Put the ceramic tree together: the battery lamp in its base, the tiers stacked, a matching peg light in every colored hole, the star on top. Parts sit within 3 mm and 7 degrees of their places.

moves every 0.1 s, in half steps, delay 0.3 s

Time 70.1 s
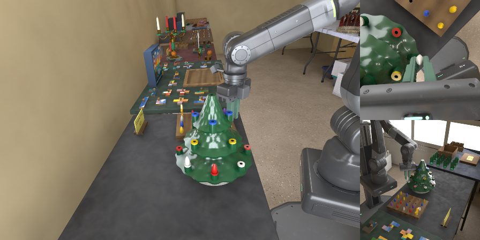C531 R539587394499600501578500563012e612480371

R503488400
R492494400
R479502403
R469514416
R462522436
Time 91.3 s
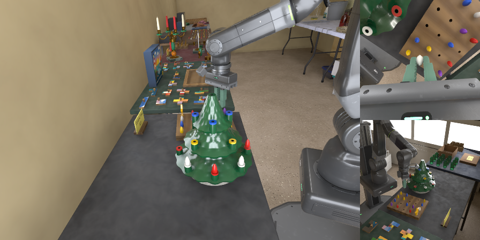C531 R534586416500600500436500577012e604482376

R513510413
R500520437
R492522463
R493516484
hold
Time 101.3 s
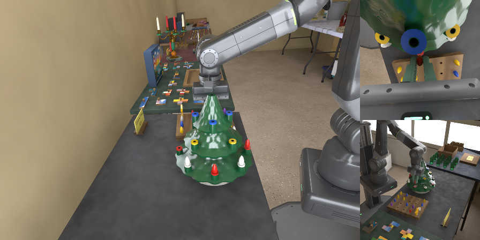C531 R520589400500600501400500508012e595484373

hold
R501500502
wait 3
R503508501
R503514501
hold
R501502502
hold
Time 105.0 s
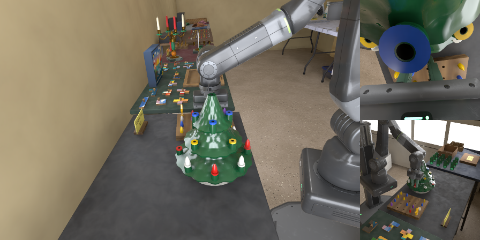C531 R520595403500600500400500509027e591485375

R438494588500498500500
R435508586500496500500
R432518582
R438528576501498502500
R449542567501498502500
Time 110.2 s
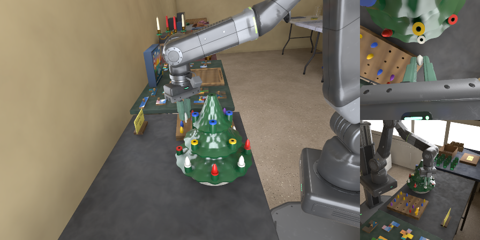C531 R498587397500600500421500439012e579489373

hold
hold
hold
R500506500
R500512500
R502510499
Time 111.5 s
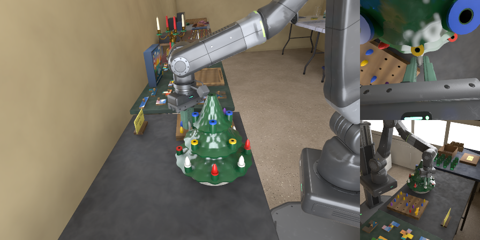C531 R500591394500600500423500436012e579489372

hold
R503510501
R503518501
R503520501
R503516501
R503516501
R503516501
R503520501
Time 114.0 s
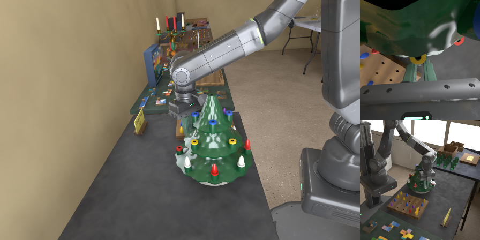C531 R500598394500600500423500436012e576491373

R487470522
R485460549
R492466577500498500500
R502478597
R510490603
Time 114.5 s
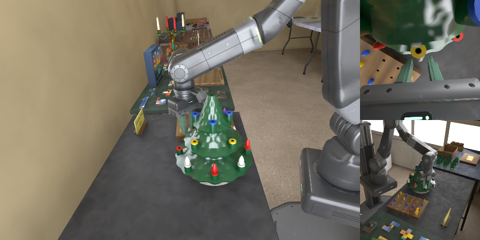C531 R498593397500600500423500436028e576491375

R516498605500498500500
R520504604
R522512603
R521518602503498501500
R520528595
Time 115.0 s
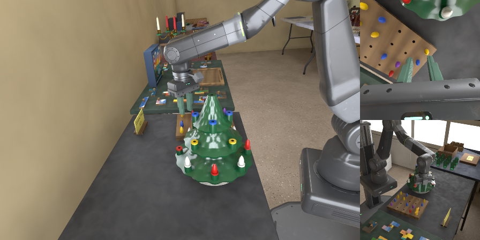C531 R499590421500600499424500435028e574493383

R519540582
R514544559
R508540533
R503526512
R501510502500498500500
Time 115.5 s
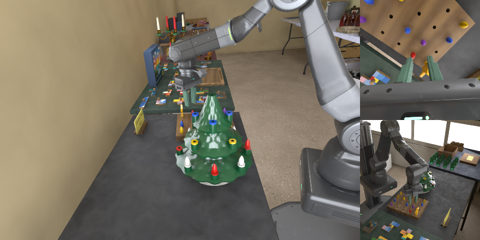C531 R504598449500600500425500434028e569499398

hold
hold
hold
hold
hold
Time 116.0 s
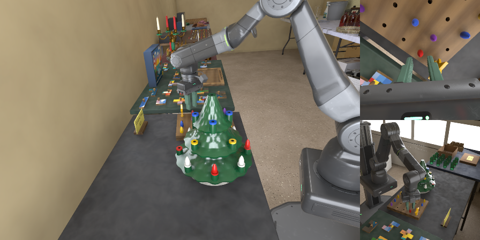C531 R505603452500600500425500433028e567500400

R501500497
hold
R501498497
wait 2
R502518499
R502538499
R502542499
R502530499
R502516499
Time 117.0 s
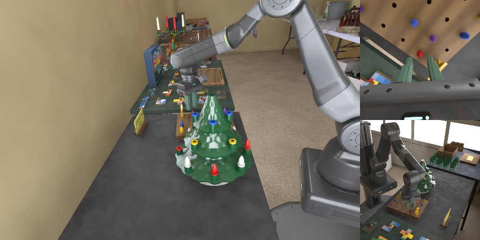C531 R505606452500600500425500433028e566502401

hold
hold
R502496499500500500471
hold
hold
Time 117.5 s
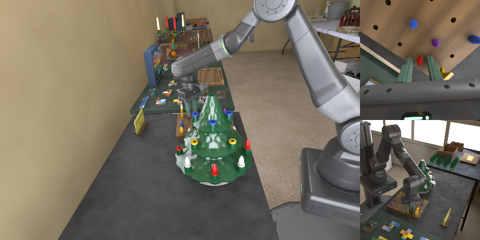C531 R505611452500600500425500433028e564503401

hold
hold
hold
hold
hold
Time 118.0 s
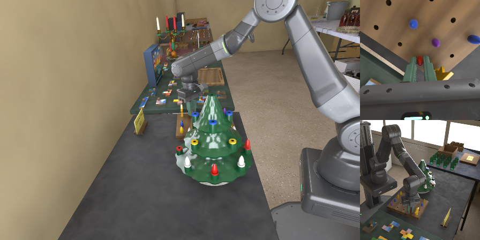C531 R505611452500600500425500433012e564503401

R502474499
R500448496
R496434481501496502500
R491436461500490500500
R485442436500482500500
R480454419500478500500
R476464409500476500500
R473470407500476500500
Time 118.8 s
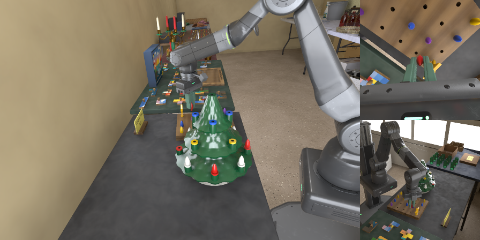C531 R504599448500600500428500431012e569498397

R470474406500476500500
R470476406499476498500
R470476406498476501500
R472476405498476501500
R476480405500476500500
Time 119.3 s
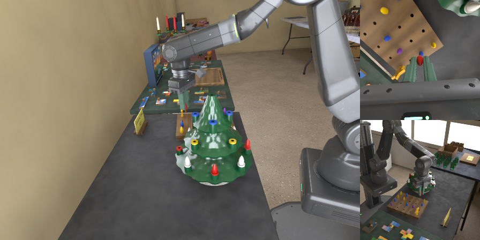C531 R496589421500600501447501415012e572494382

R478484404500476500500
R484490403498476501500
R488498402498476501500
R498510410500478500500
R509520425500480500500
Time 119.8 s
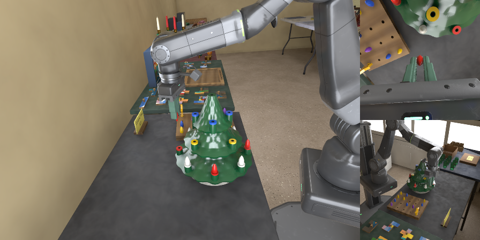C531 R488583395500600501468501405012e572492372

R518524452498486501500
R519520477498494501500
R512510493
R506502499
hold
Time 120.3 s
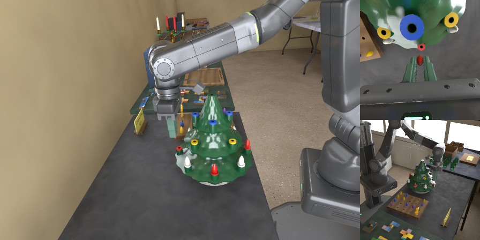C531 R489588376500600500485500401012e574492366

hold
hold
hold
R502498503
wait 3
R503506501
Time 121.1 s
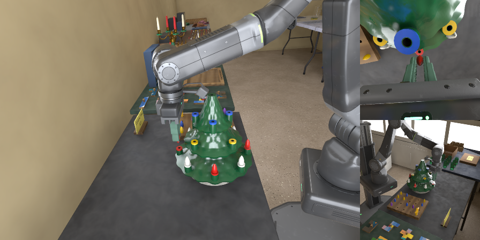C531 R490589376500600500485500401012e574492366

R504514502
R504510502
hold
hold
R503508498
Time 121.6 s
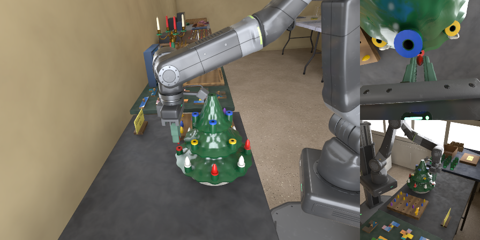C531 R490591376500600500485500401012e573492366

R503518498
R503520498
R502516499
R503516501
R503516501
R503518501
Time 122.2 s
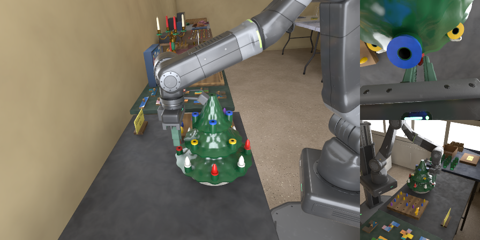C531 R491594375500600500485500401012e572493365

R503518501
R503514501
R503510501
R503504501
R503498501
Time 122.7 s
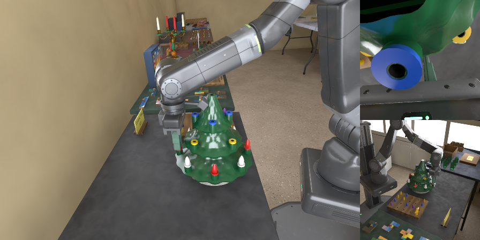C531 R490597375499600500485500401012e571493365

hold
hold
R503498501499498498515
hold
R503498501500500500500
hold
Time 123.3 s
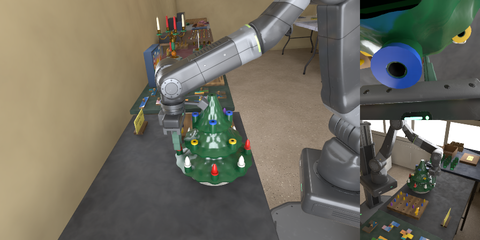C531 R490597375500600500485500401012e571493365

hold
hold
R495488503
R481470507
R475462524500508500500
R479462550500520500500
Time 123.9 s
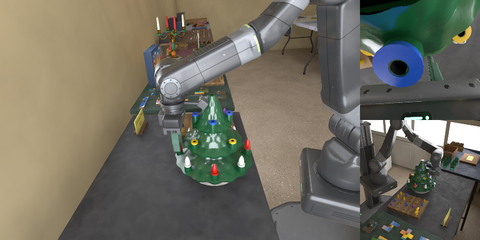C531 R490597375500600500485500401027e571493365

R488472570500530500500
R499484580500534500500
R510498583500536500500
R517506583500536500500
R522516580501536502500
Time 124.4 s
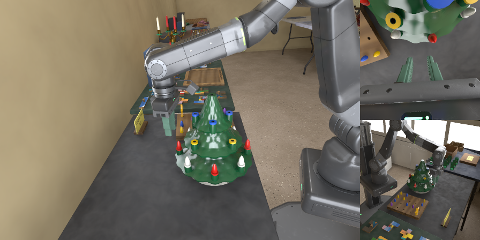C531 R485589387500600500469500405027e569494369

R523524577501536502500
R522532573502536499500
R518540566502536499500
R514542550500528500500
R510540529500518500500
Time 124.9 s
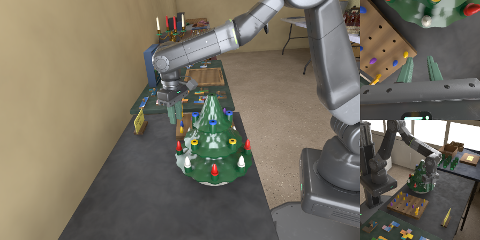C531 R490593409500600500439500421027e568495378

R506526510
R503510501
hold
hold
hold
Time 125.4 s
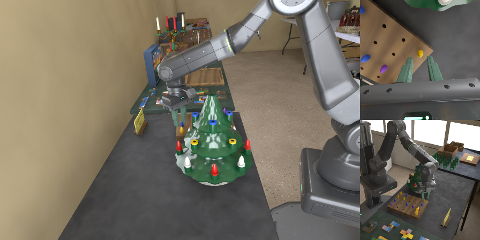C531 R492603419500600500425500434027e565498384

hold
hold
R502500499
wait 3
R500518500
R500538500500502500500
R500540500
R503528501
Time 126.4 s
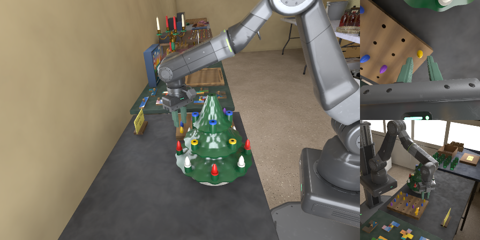C531 R492604419500600500425500434027e564499384

R503514501
R502504499
hold
R502498499501500502472
hold
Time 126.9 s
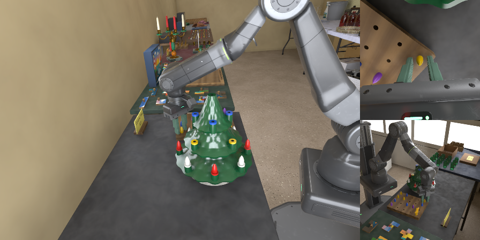C531 R492611419501600500425500434027e561501385

hold
hold
hold
hold
hold
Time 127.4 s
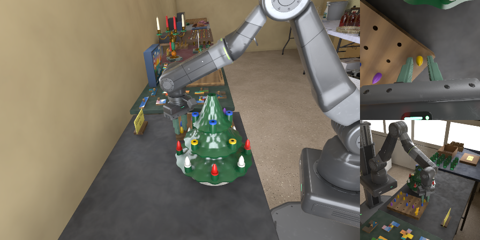C531 R492611419500600500425500434018e561501385

hold
R503468501
R502436496
R506414483
R513406467
R518402452
R519406442499502498500
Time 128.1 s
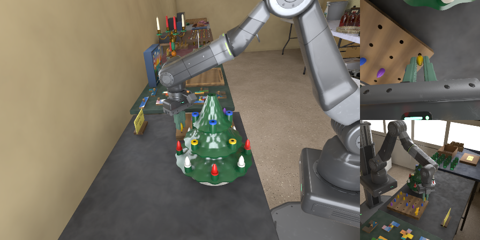C531 R492605418500600500425500434012e564498384

R524414435
R530426429
R536446423500502500500
R537468425
R532492441
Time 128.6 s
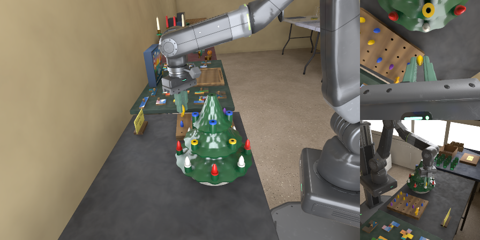C531 R496580405500600500424500435012e579490376

R523508465
R511508484
hold
R503500501
hold
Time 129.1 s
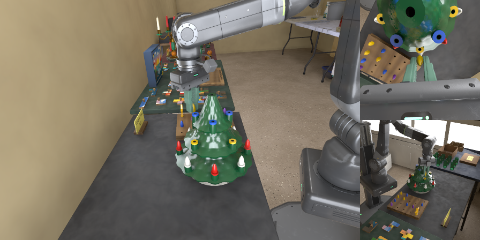C531 R505573388500600501423500436012e591485370

hold
R503506501
R503512501
R503510501
hold
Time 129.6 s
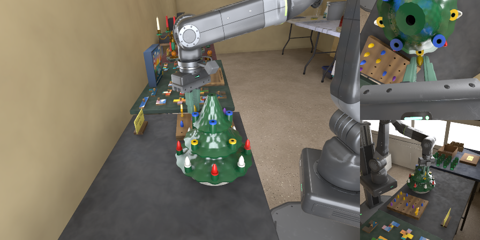C531 R505574388500600500423500436012e591485370

hold
hold
R502510499
R502518499
R500520500
R501516502
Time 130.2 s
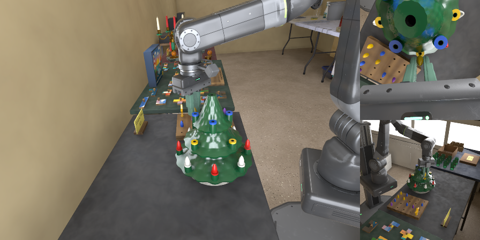C531 R505576388500600500423500436012e590485370

R503516501
R503516501
R502520499
R502522499
R502518499
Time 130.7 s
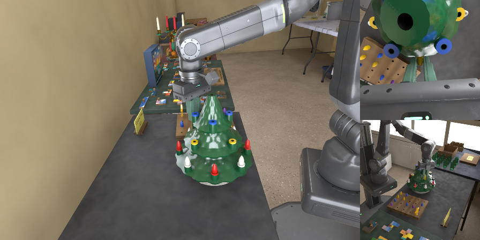C531 R505581388500600500423500436012e588485370

hold
R503506501
R503500501
R503498501
hold
hold
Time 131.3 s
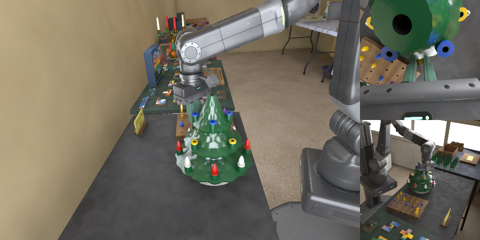C531 R505582388500600500423500436012e588486370

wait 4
R503498501498500501515
hold
R503498501500500500500
hold
hold
hold
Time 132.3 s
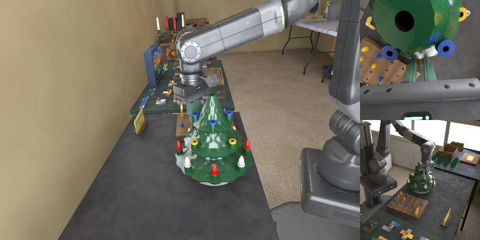C531 R505582388500600499423499436012e588486370

R498490508
R490472522
R496466537500508500500
R519474552500522500500
R540488560500530500500
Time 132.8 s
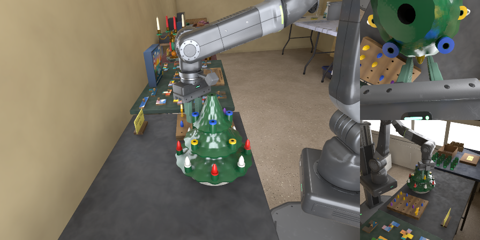C531 R504579390500600500423500436027e588486371

R555504558500534500500
R563520551500538500500
R565530543500538500500
R565536536502538499500
R565540531502538499500
